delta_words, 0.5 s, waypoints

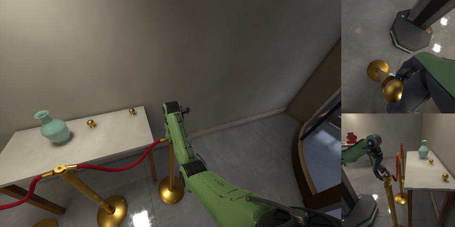R 11 603 491, -7 80 60, 6 60 -79, 45, tips 15 16 124, 24 75 125, 7 76 125, -10 41 64. Base. Camera 1547, 0 67 74, 100 0 0

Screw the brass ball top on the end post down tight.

R left 3 away 1 tipnear 3 cw 50 close 15t501516498i499491499m499490498r500500494 B500500500
